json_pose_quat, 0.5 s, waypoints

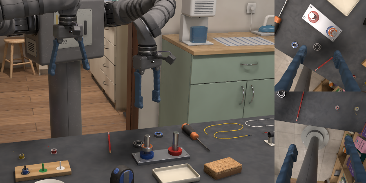R 381 -166 268, 0 0 -100, 0 -100 0, 124. L 629 4 192, 4 1 -100, 16 -99 -1, 70. Camera 1671 -814 668, -76 56 -32, 59 81 3
{"right": {"position": [0.381, -0.166, 0.268], "rotation": [0.000, 1.000, -0.001, 0.000], "gripper": 0.124}, "left": {"position": [0.629, 0.004, 0.192], "rotation": [0.006, -0.997, -0.079, -0.023], "gripper": 0.070}}

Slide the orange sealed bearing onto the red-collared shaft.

{"right": {"rotation": [-0.001, 1.000, -0.001, 0.000]}, "left": {"position": [0.680, -0.034, 0.122], "rotation": [0.005, -0.994, -0.101, -0.041]}}
